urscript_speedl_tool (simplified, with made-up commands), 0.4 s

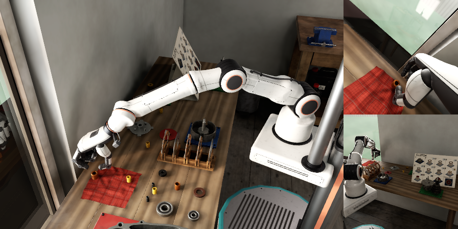R -307 960 927, -2 100 -6, -100 -2 1, 21, tips 24 37 155, 24 97 157, 9 62 105, -14 57 94, -30 56 84. Base. Camera 1008, 1 59 81, 100 -1 0

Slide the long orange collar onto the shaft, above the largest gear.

speedl(in_tool([0.009, 0.006, 0.009, 0.00, 0.00, 0.00]), a=5)
rq_move(215)
set_thumb([0.000, 0.000, 0.000])
set_index([0.000, 0.000, 0.000])
set_middle([0.000, 0.000, 0.000])
set_ring([0.000, 0.000, 0.000])
set_little([0.000, 0.000, 0.000])
set_base([0.000, 0.000, 0.000])
